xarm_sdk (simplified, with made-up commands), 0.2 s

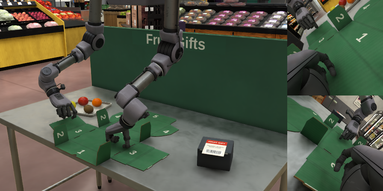R 244 -249 838, 0 16 -99, -2 99 16, 29, tips 15 15 110, 23 74 110, 5 43 74, -11 40 66, -27 37 60. L 227 92 802, 1 -4 -100, -9 100 -4, 27, tips 15 -16 108, 23 -74 109, 5 -44 74, -11 -40 66, -27 -37 60. Base. Camera 1046 1015 1423, -69 -65 -31, -68 73 -2
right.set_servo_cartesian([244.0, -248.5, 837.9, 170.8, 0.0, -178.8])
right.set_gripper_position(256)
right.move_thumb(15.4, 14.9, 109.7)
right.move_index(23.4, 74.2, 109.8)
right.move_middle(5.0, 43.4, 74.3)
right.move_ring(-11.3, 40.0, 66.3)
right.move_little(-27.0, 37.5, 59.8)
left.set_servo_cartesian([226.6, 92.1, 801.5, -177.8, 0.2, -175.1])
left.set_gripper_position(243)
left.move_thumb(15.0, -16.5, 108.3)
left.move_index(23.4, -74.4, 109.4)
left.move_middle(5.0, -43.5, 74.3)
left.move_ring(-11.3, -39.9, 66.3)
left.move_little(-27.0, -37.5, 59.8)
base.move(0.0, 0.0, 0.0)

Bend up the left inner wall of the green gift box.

right.set_servo_cartesian([240.8, -217.1, 874.0, 168.7, -0.3, -179.3])
right.set_gripper_position(179)
right.move_thumb(15.8, 23.2, 107.4)
right.move_index(23.2, 74.3, 109.8)
right.move_middle(5.0, 42.8, 74.1)
right.move_ring(-11.3, 40.0, 66.4)
left.set_servo_cartesian([224.5, 92.2, 797.0, -177.1, 0.1, -175.1])
left.set_gripper_position(239)
left.move_thumb(14.0, -17.4, 110.9)
left.move_index(23.2, -74.5, 109.4)
left.move_middle(5.0, -43.5, 73.6)
left.move_ring(-11.3, -40.2, 66.6)
left.move_little(-27.0, -37.5, 59.0)
